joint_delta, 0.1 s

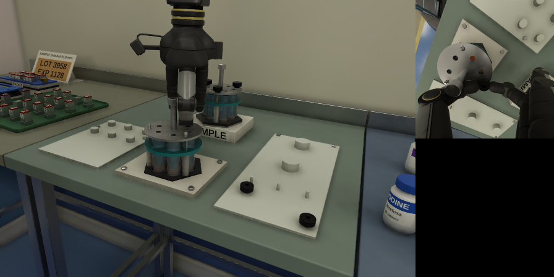R joints 34 74 -2 111 152 5 157, 460 -299 93, 0 0 -100, 96 27 0, 18, tips 0 -23 158, 30 106 172, 0 18 160, -30 103 173. Torso joints 953. Camera -119 -462 295, 91 18 -37, 21 -98 4

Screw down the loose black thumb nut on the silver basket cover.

R498500499500491500492498i500501500r500501500
